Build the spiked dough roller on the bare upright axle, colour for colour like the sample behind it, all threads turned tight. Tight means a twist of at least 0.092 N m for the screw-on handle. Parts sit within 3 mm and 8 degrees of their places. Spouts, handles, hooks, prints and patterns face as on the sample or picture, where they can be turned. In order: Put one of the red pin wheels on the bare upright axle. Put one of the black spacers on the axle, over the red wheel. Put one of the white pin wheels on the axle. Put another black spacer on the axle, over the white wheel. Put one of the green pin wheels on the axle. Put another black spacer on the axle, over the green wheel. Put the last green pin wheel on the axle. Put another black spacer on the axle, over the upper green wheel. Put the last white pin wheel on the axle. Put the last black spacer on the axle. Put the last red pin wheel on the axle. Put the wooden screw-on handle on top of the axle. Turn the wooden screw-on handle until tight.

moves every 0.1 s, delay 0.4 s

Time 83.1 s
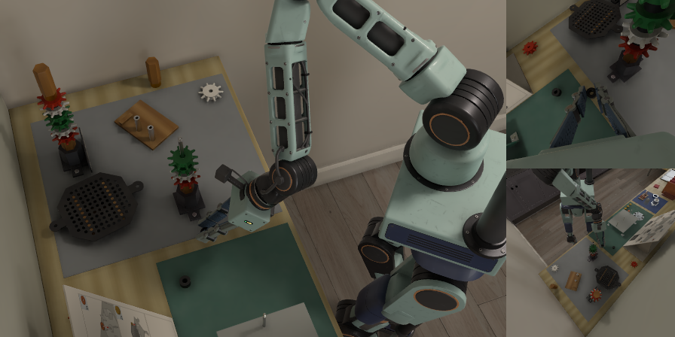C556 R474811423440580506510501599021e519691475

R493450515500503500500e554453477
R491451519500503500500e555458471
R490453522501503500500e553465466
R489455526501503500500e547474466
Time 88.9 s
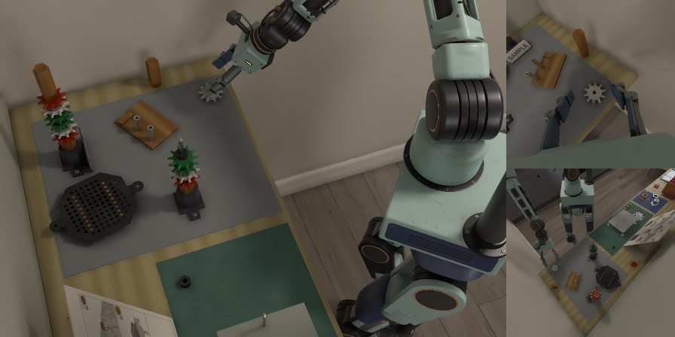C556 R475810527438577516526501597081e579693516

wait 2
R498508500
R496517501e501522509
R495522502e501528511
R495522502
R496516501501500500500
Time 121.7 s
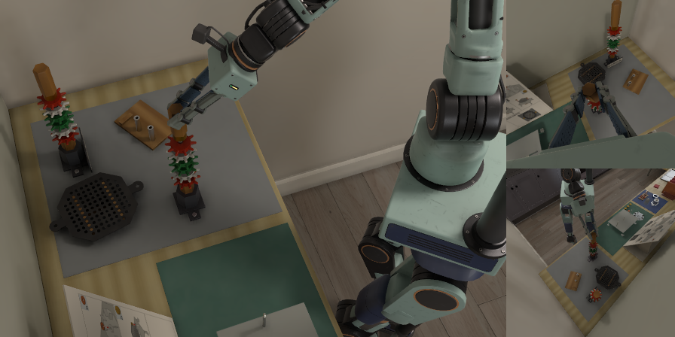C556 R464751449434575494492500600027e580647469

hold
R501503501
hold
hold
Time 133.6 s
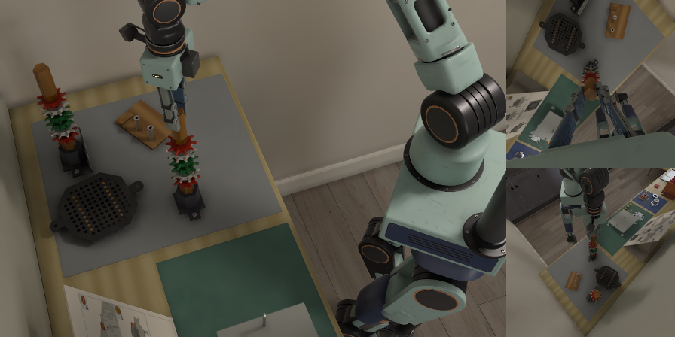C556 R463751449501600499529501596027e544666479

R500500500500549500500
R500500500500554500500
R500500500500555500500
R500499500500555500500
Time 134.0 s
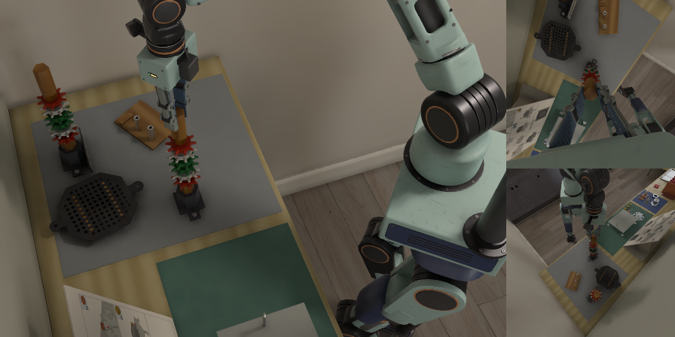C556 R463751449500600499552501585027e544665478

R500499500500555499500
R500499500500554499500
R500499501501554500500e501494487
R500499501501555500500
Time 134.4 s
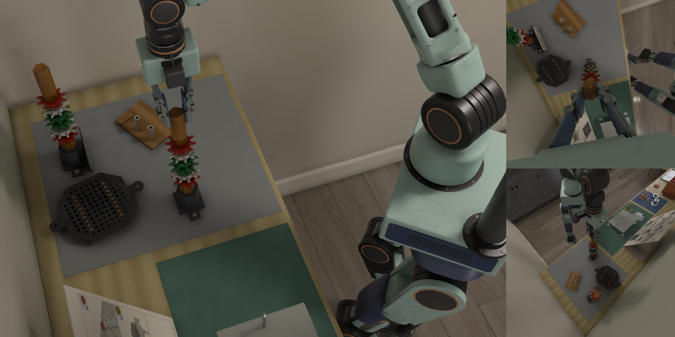C556 R463752449500600499598500521027e545660471

R500499500500554500500
R500499500500555500500
R500499500500555500500
R500499500500555500500
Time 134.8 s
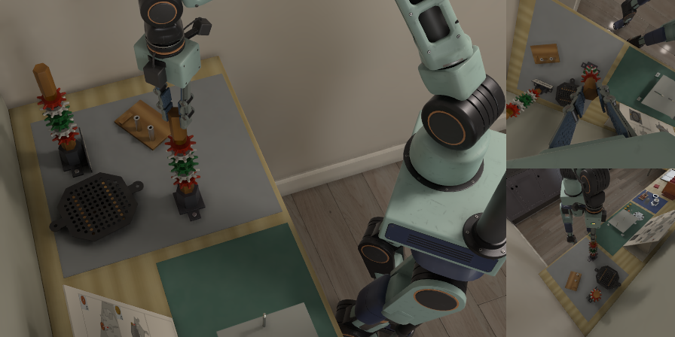C556 R463752449501600499582499443027e546657464

R500499500501554500500
R500499501501554500500
R500499501500556500500
R500499501500555500500e500498492
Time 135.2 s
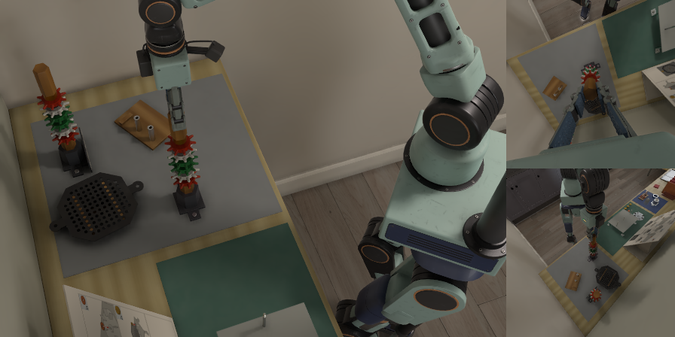C556 R463752449501600499513499401027e546654457

R500499500500555500500
R500499500501555501500
R500499500501554501500
R500499500500554500500
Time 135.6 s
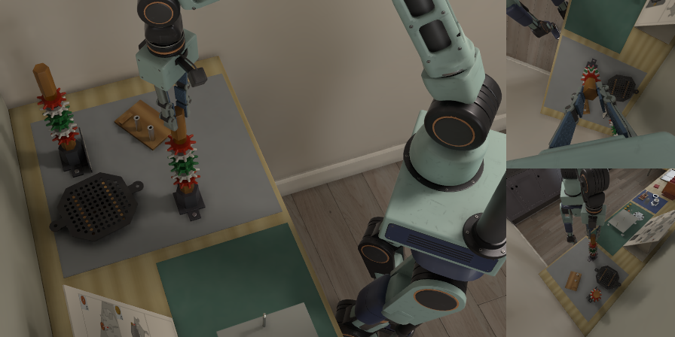C556 R463752449501600499437500422027e545653452

R500499500500554500500
R500499500500554500500
R500499500500554500500
R500499500500554501500e501499494
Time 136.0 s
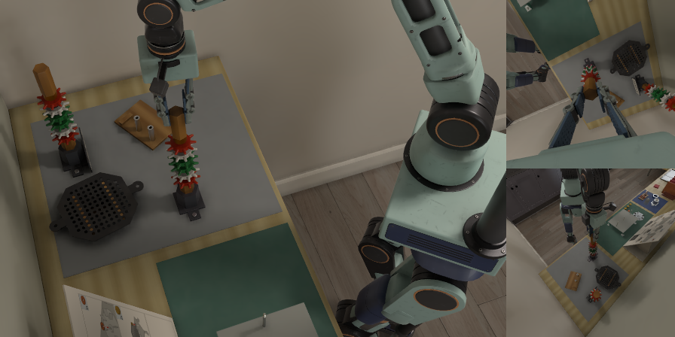C556 R463752449501600499400501494027e545652447

R501499500501552501500
R501499500500543500500
R500499500500532500500
R500499500500518500500
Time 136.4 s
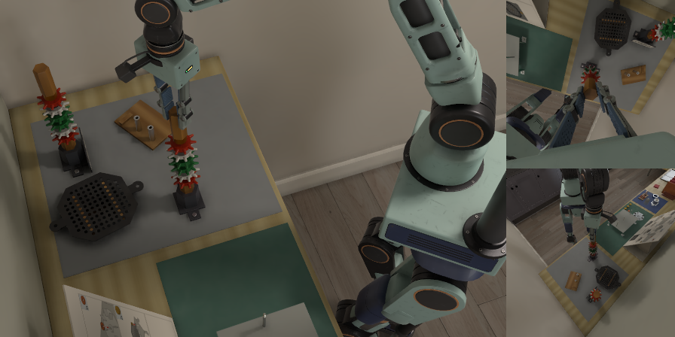C556 R463752449501600499427502569027e545652443

hold
R500499500
hold
R500499500500500500512
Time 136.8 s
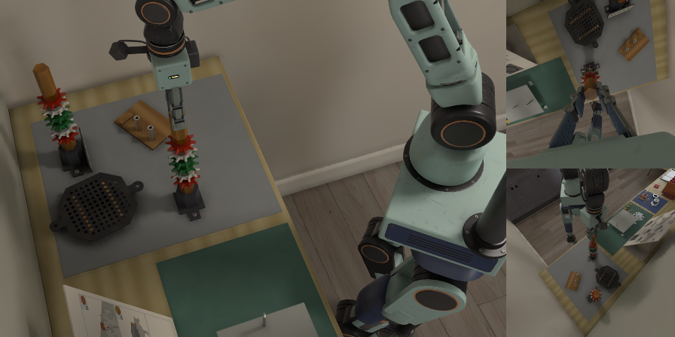C556 R463752449501600499477501597027e545652441

hold
hold
hold
R500501500500498500500
R500501500500488500500
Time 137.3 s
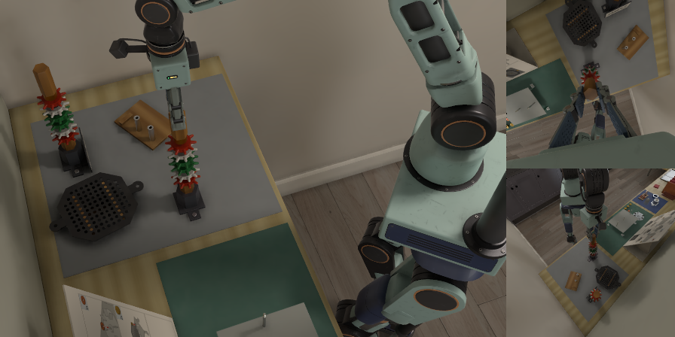C556 R463752449501600499479501598029e545652441

R500500500500476500500
R500500500500462500500
R500500500500452500500
R501500501500447500500
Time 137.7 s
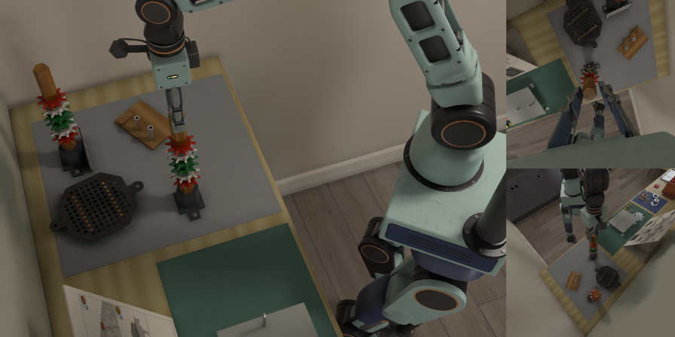C556 R463752449501600499476501597039e545652441

R501500500500448500500
R500500500500447500500
R499500500500446500500e500502512
R500500500500446500500
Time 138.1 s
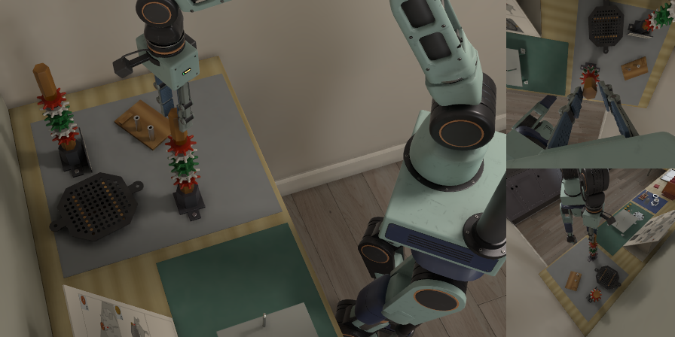C556 R463752449500600499425501566039e545652443

R500500500500446500500
R500500500500447500500
R500501500500447500500
R500500500500446500500
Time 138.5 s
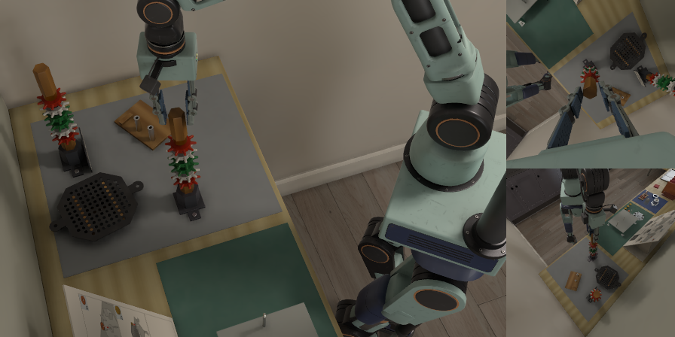C556 R463752449500600499400500491039e545652447

R500500500500446500500e499503513
R500500500500447500500
R500501500500447500500
R500500499500448500500
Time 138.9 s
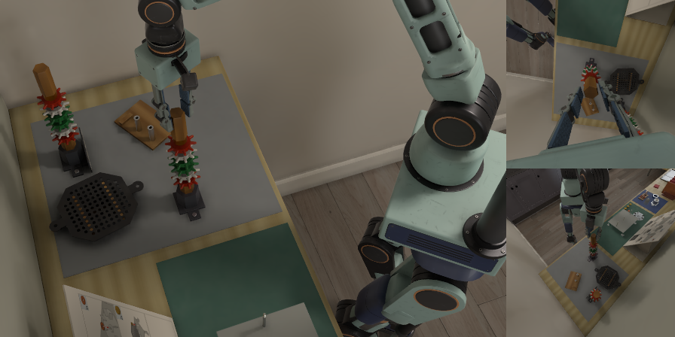C556 R463752449500600499437499422039e546653451

R500500499500447500500
R500500500500447500500e499505515
R500500501500447500500
R500500501500447500500
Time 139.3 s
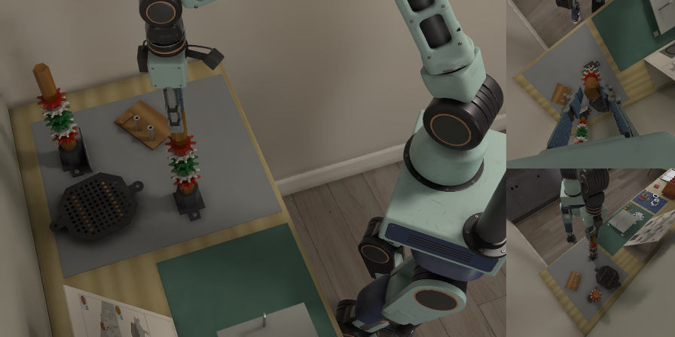C556 R463752449500600499512499401039e546654456

R500501500500446500500
R500500499500446500500
R500500499500446500500e499509517
R500500500500447500500
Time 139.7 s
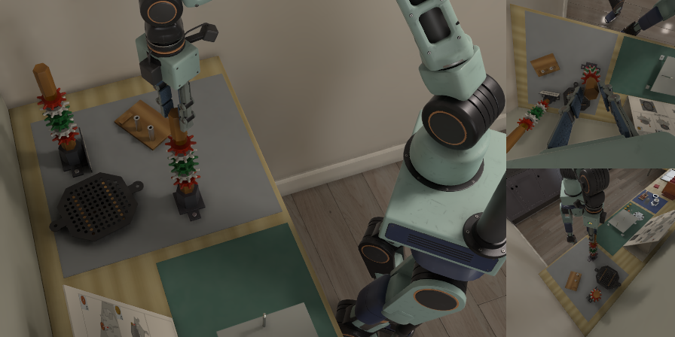C556 R463752449501600499579499439039e546656462

R500501500500449500500
R499501500500459500500
R500500500500469500500
R500500500500484500500
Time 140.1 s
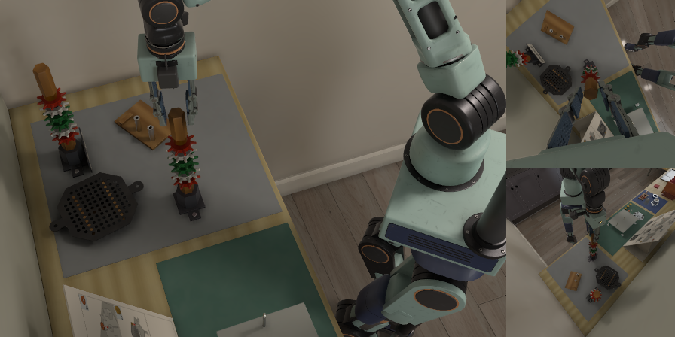C556 R463752449501600499599499517039e545659468

R500500500500495500500
R500500499
R500500499500500500486
R500500500
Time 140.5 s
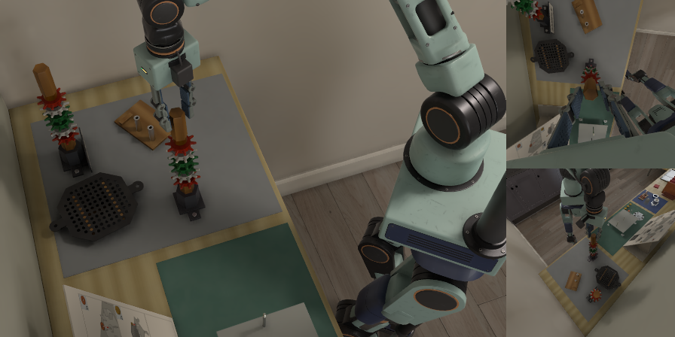C556 R463752449501600499575500567039e544662474

hold
hold
R500500500500502500500
R500500500500512500500
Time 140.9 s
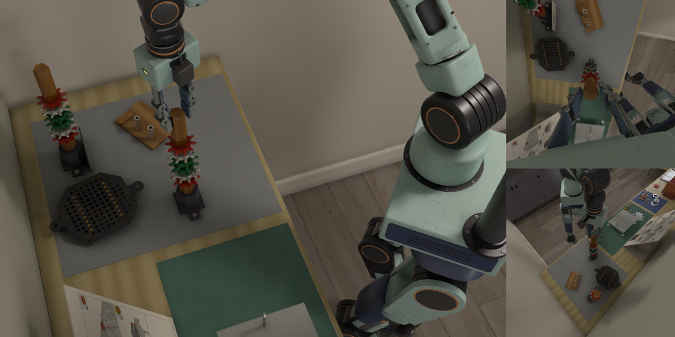C556 R463752449501600499573500568037e544662474

R500500500500524500500
R500500500500537500500e502494491
R500500500500548500500
R500500500500553500500
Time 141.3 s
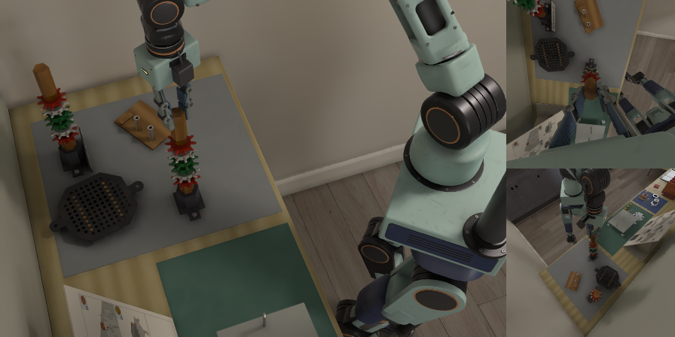C556 R463752449501600499576500565027e544662474

R500500500500555500500
R500500500500554500500
R500500501500553500500
R500500500501553500500
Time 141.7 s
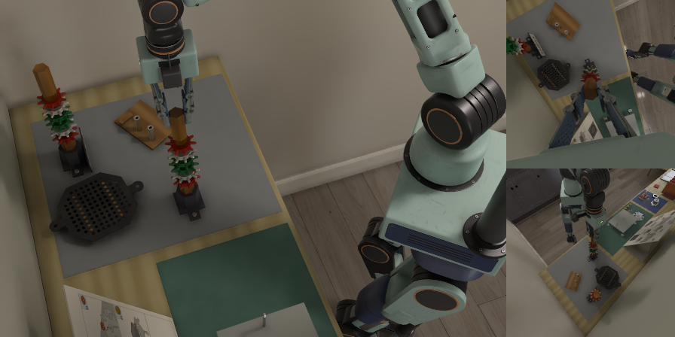C556 R463752449501600499599499511027e545660470

R500500500501554500500e501495488
R500500500500553500500
R500499501500553500500
R500499500500554500500
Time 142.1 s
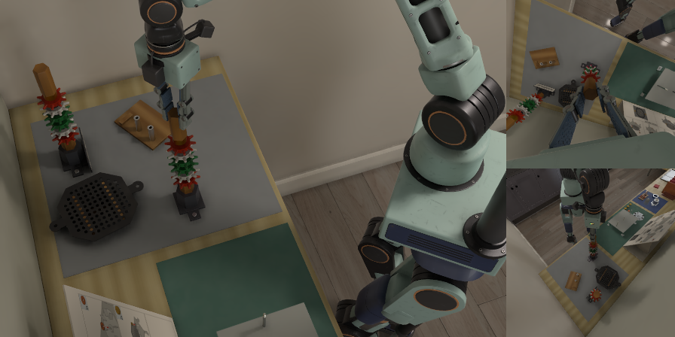C556 R463752449501600499576498435027e546656462

R500499500500553500500
R500499501500555500500
R500499500501554500500
R500499500501554500500
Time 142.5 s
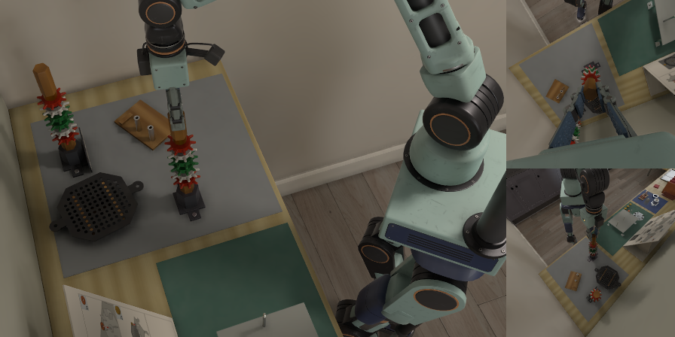C556 R463752449501600499506499400027e546654457

R500499500500554500500
R500499501500553501500
R500499500500554501500e500498493
R500499500500553500500
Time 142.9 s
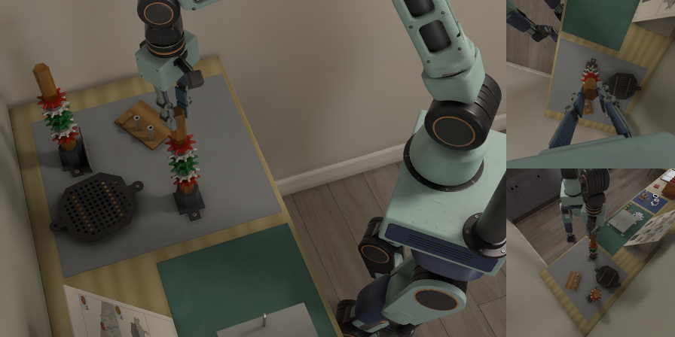C556 R463752449501600499431500427027e545653451

R500500501500555500500
R500500500500554500500
R500499500501553500500
R500499500500554500500
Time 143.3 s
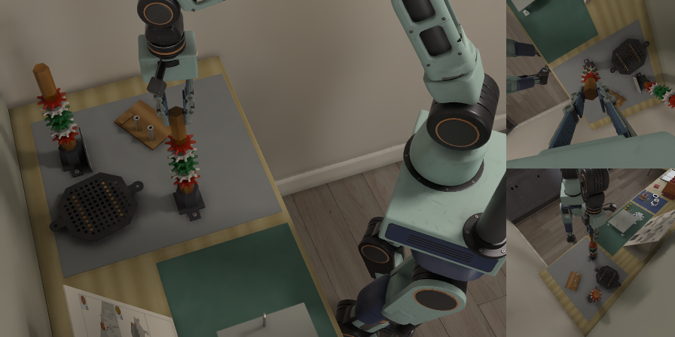C556 R463752449501600499400500499027e545652447

R500499500500553500500
R501500500500542500500
R500500500501530500500
R500499500501517500500
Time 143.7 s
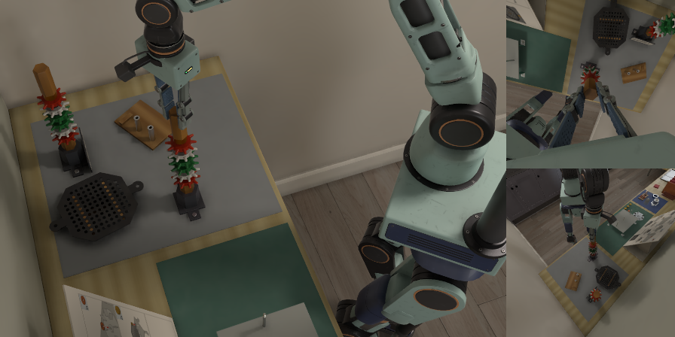C556 R463752449501600499431501572027e545652443

R500499500500506500500
hold
hold
R500500500500500500512
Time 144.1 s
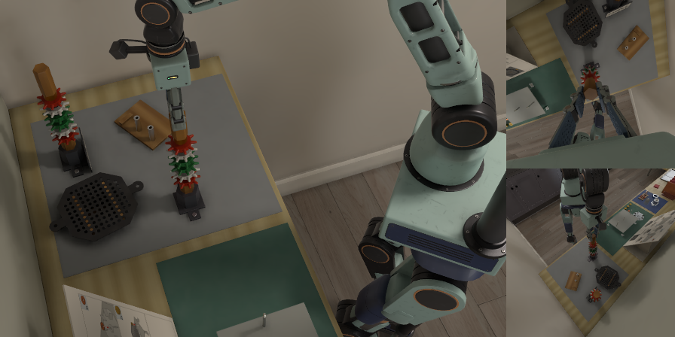C556 R463752449501600499481501598027e544652440

hold
hold
hold
R500500500500493500500
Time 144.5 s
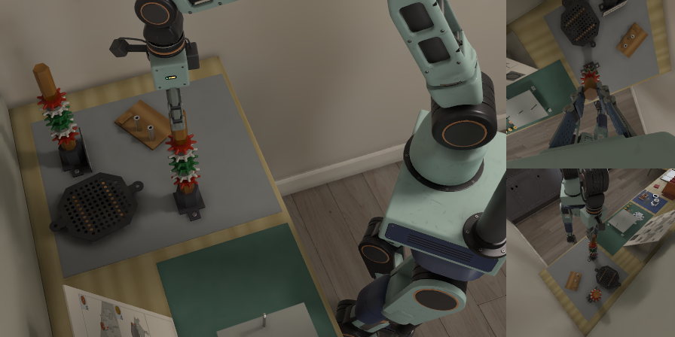C556 R463752449501600499483501598027e544652440

R500500500500482500500
R500500500500469500500e502500508
R501500500500457500500
R501500500500449500500
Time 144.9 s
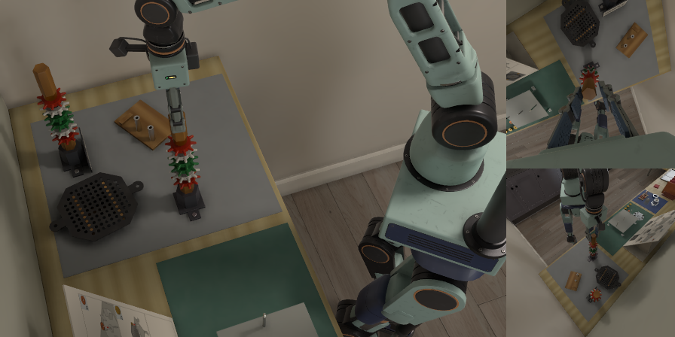C556 R463752449501600499482501598039e544652440

R500500500500447500500
R499500500500448500500
R500500500500448500500
R500500500500446500500
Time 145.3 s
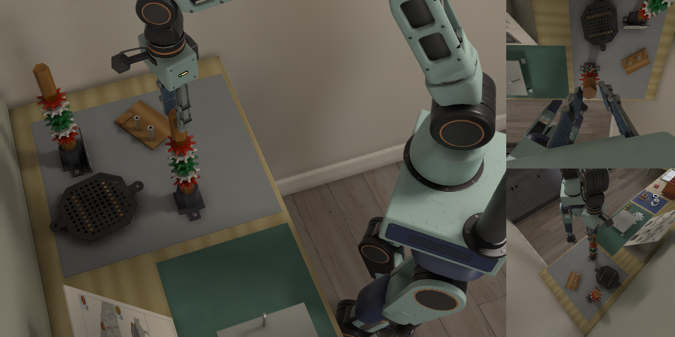C556 R463752449501600499434501576039e545652442

R500500500500446500500
R500500500500446499500e500502513
R500500500500447499500
R500500500500447500500
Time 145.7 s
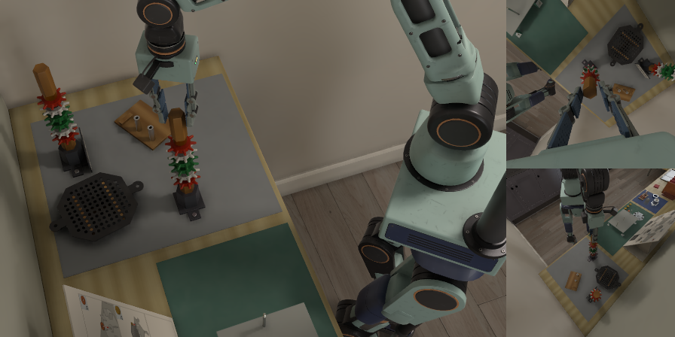C556 R463752449500600499400500507039e545652446

R500500499500447500500
R500500499500446500500
R500501500500447500500
R500501500500447500500
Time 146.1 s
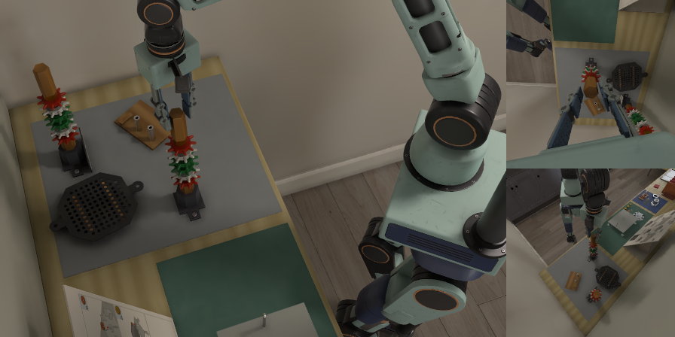C556 R463752449501600499426500433039e545653451

R500500500500446500500e500505515
R500500500500448499500
R500500501500446499500
R500500500500447500500
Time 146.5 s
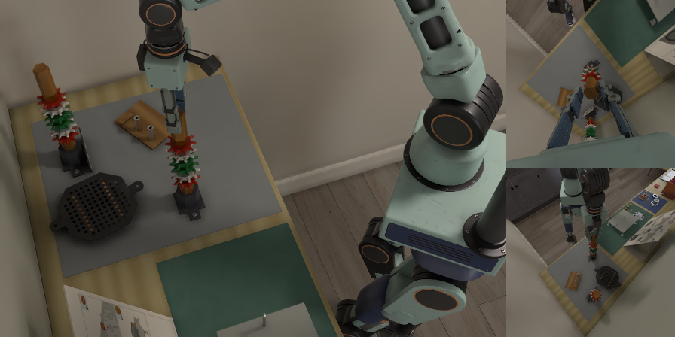C556 R463752449500600499498499400039e546653454

R500500499499447500500
R500500500500448500500
R499500500500447500500e499508517
R500501499500448500500
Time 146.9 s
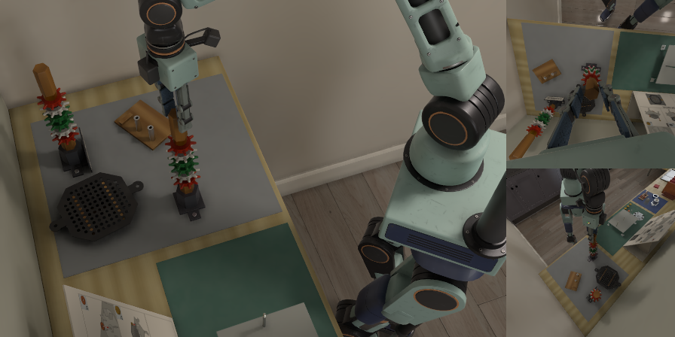C556 R463752449501600499571499429039e545655460

R500501500500446500500
R500500500500452500500
R500500500500462500500
R500500500500476500500
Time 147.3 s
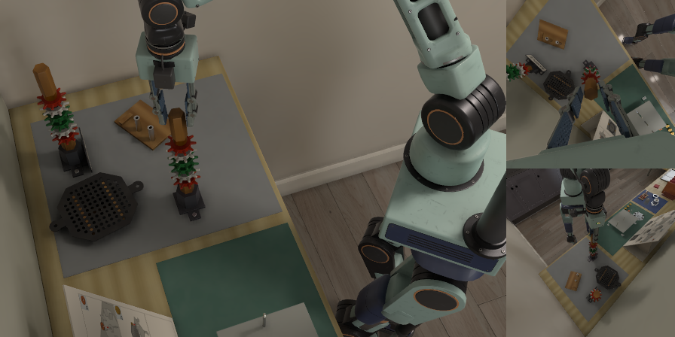C556 R463752449501600499600499501039e545658467

R501500500500490500500
R500500500
R500500500500500500500
R500500500500500500486
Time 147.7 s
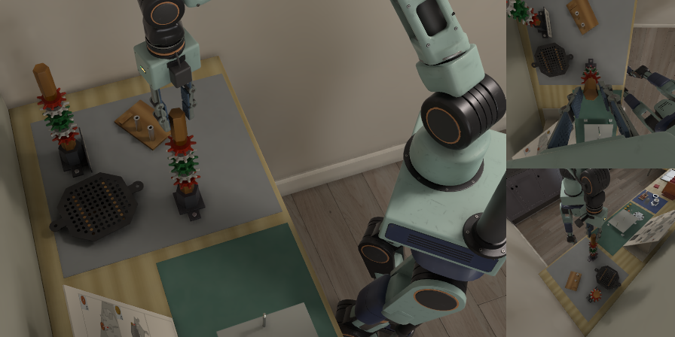C556 R463752449501600499580500560039e545661473

R500500500
hold
hold
R500500500500507500500
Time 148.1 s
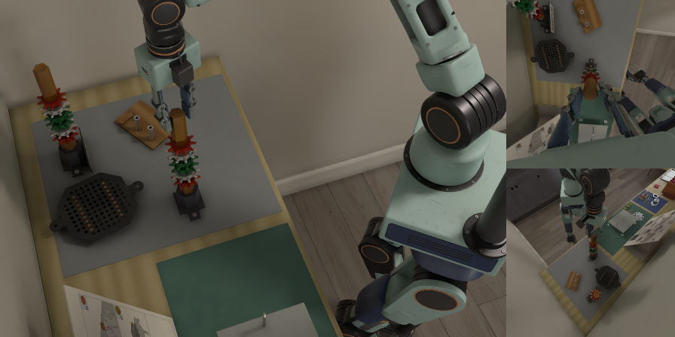C556 R463752449501600499576500564039e545662473

R500500500500518500500
R500500500500531500500e500496493
R500500500500544500500
R500500500500552500500
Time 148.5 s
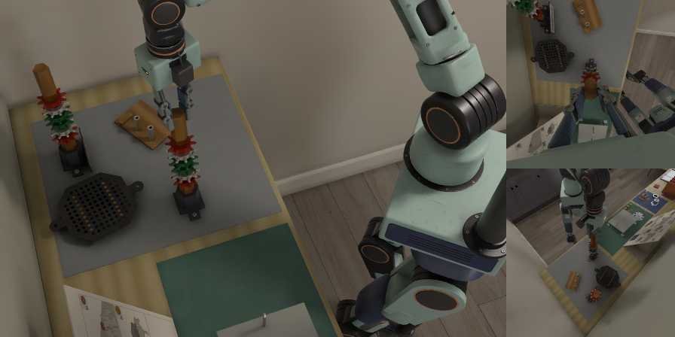C556 R463752449500600499577500563027e545662473

R500500500500556500500
R500500500500555500500
R500500501500555500500
R500500500500556500500
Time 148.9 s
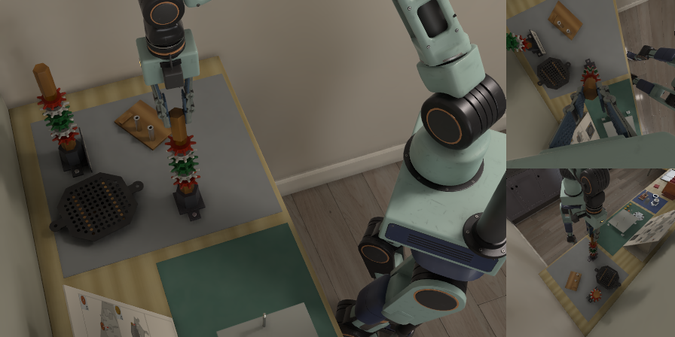C556 R463752449501600499599500515027e545660470

R500500500500556500500
R500500500500555500500e500497489
R500500501500555500500
R500500501500556500500
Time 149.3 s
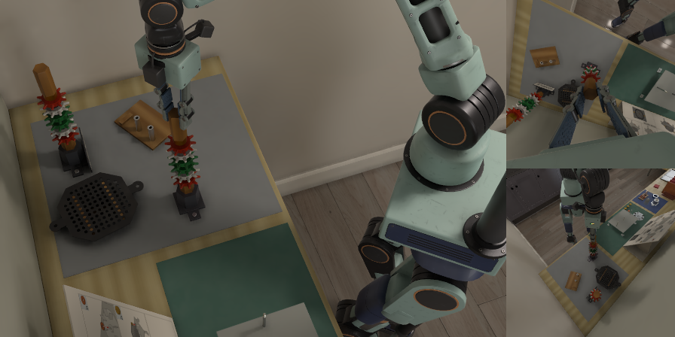C556 R463752449501600499577499436027e546656462

R500500500500555500500
R499500500500556500500
R499500500500556500500
R500500500500555500500
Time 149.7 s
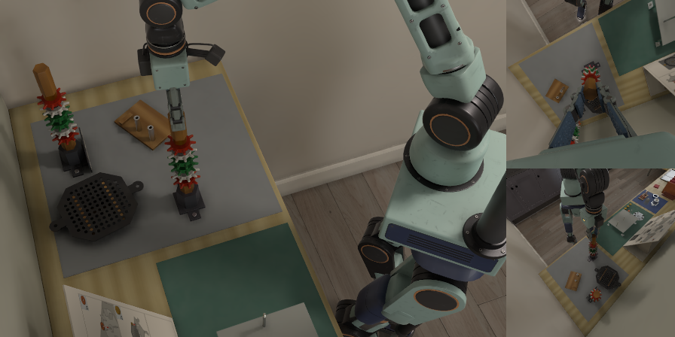C556 R463752449501600499506499400027e546654457

R500500500500555500500
R500500500500556500500
R500500501501556500500e500498493
R500500501501556500500
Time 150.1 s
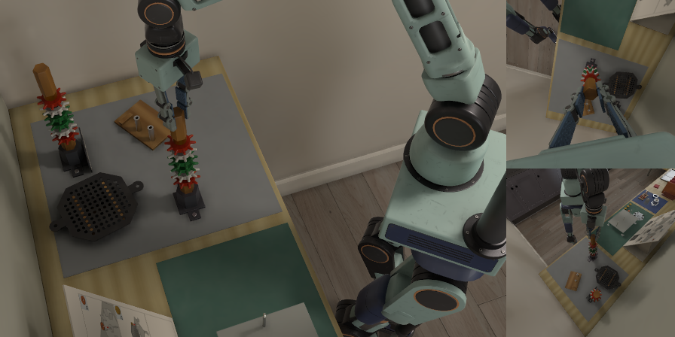C556 R463752449501600499430499429027e545653451

R500500500500555500500
R500500500500556500500
R500499500500555500500
R500499500500548501500
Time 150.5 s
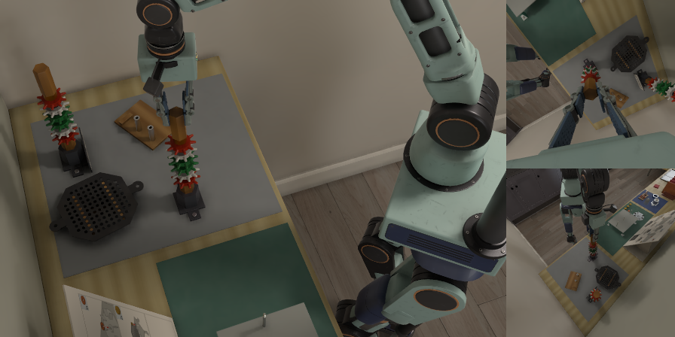C556 R463752449501600499400501504027e545652447

R500499500501538501500
R500499500501525500500
R500499500500510500500
R500499500500502500500
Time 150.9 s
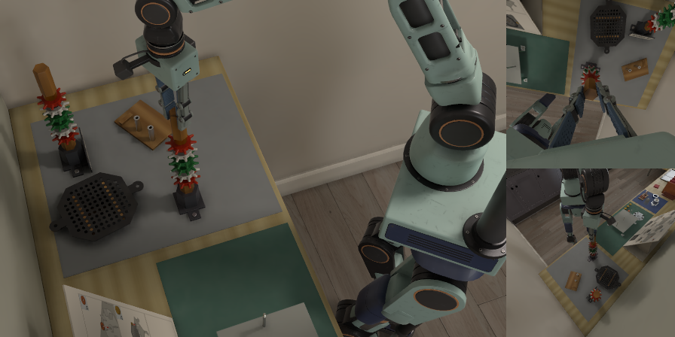C556 R463752449501600499435502576027e544652443

hold
hold
R500499500500500500512
hold
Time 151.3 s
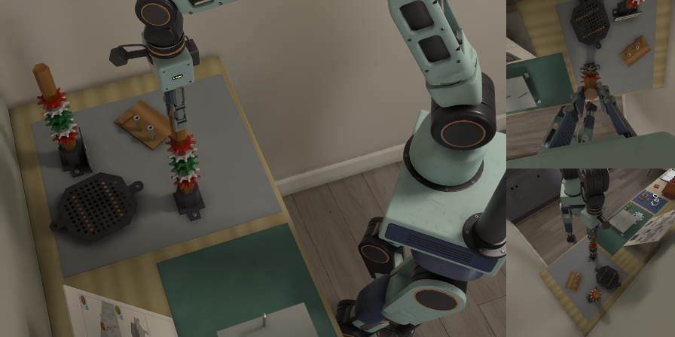C556 R463752449501600499461501592027e544652441

R501500500
hold
R500501500500493500500
R500500500500482500500
